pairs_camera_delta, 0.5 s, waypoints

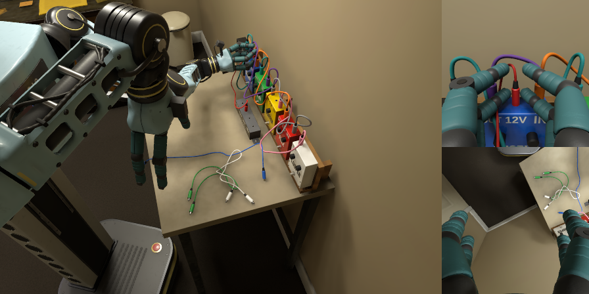R -98 2 570, 4 62 78, 23 -77 60, 112, tips 19 -66 131, 19 66 131, -19 66 131, -19 -66 131. L 115 -340 1185, 95 -30 5, 27 76 -59, 15, tips 19 16 131, 19 -15 131, -19 -13 130, -19 15 131. Base. Camera 888, -4 -62 -78

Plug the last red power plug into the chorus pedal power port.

R: position x=+1 y=+0 z=+1 | L: position x=-45 y=+9 z=-7 rotation rx=-0.1 ry=+0.2 rz=+1.2 grip=+7 thumb thumb_x=+0 thumb_y=+6 thumb_z=+1 index index_x=+0 index_y=-3 index_z=+0 middle middle_x=+0 middle_y=-13 middle_z=+3 ring ring_x=+0 ring_y=+7 ring_z=+1 | base forward=+0 left=+0 turn_left=+0.0
